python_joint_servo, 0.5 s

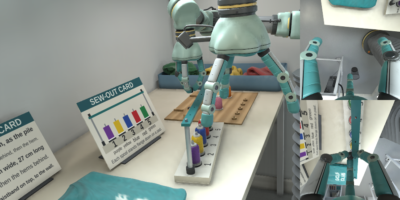R joints 95 28 -78 88 -134 132 70, 536 -141 234, -1 0 -100, -54 84 0, 12, tips 0 -13 146, 12 7 146, -13 8 146. L joints 116 42 -99 73 -121 130 -105, 554 320 321, 0 0 -100, 0 -100 0, 142, tips 0 82 147, 71 -41 147, -71 -41 147. Torso joints 321. Camera 753 822 506, -9 -95 -29, -99 12 -11
right.servo_j([1.661, 0.489, -1.363, 1.536, -2.339, 2.301, 1.218])
right.gripper.move(0.012)
right.move_thumb(0.000, -0.013, 0.146)
right.move_index(0.012, 0.007, 0.146)
right.move_middle(-0.013, 0.008, 0.146)
left.servo_j([2.019, 0.728, -1.724, 1.283, -2.112, 2.267, -1.827])
left.gripper.move(0.142)
left.move_thumb(0.000, 0.082, 0.147)
left.move_index(0.071, -0.041, 0.147)
left.move_middle(-0.071, -0.041, 0.147)
torso.move(0.321)

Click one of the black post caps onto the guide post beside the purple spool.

right.servo_j([1.700, 0.117, -1.397, 1.114, -2.347, 2.247, 1.200])
right.gripper.move(0.000)
right.move_thumb(0.000, 0.002, 0.138)
right.move_index(-0.006, -0.002, 0.136)
right.move_middle(0.006, -0.004, 0.134)
left.servo_j([2.019, 0.729, -1.723, 1.284, -2.112, 2.267, -1.826])
